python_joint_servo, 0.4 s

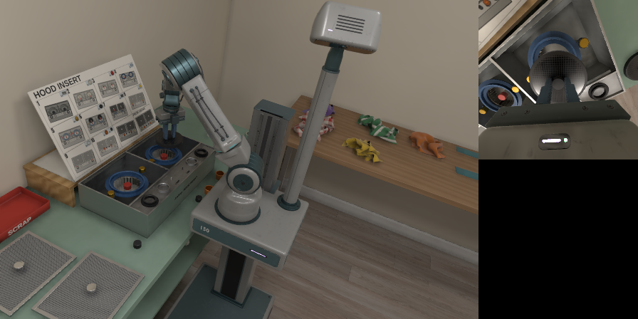R joints 74 37 -56 111 39 53 -31, -148 -420 1022, 0 0 -100, -88 48 0, 25. Torso joints 592. Base. Camera 990 263 1834, -79 -25 -56, -40 90 16
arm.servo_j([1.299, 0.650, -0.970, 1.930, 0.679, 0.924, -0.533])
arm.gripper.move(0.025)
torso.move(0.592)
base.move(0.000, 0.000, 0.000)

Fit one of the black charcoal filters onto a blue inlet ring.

arm.servo_j([1.325, 0.681, -0.945, 1.882, 0.689, 0.946, -0.530])
arm.gripper.move(0.000)
